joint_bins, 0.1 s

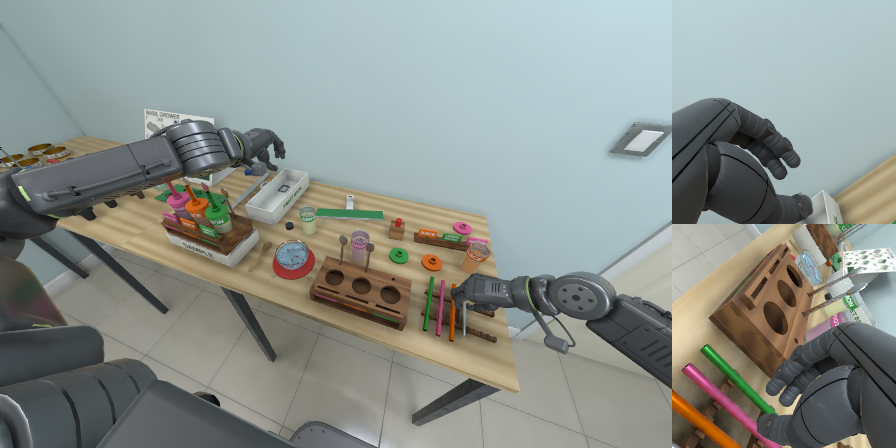R joints 54 63 -67 111 95 -49 -52, 468 -174 107, 21 6 -98, 9 99 8, 14, tips 13 26 105, 20 52 105, 5 53 105, -9 34 56, -18 33 49. L joints 121 81 -110 124 44 -50 62, 548 320 347, 52 -1 -86, -86 -1 -52, 20, tips 12 -23 105, 20 -56 105, 5 -56 105, -8 -34 56, -18 -33 50. Torso joints 774. Base. Head 19 43. Camera 131 27 600, 69 24 -68, 33 -95 0

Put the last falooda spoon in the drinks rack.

130 122 127 106 144 113 113 43 128 128 128 128 128 128 128 128 128 128 128 128 128 128 128 128 128 128 128 128 128 128 66 128 128 128 128 128 128 128 128 128 128 128 128 128 128 128 128 128 128 128 128 128
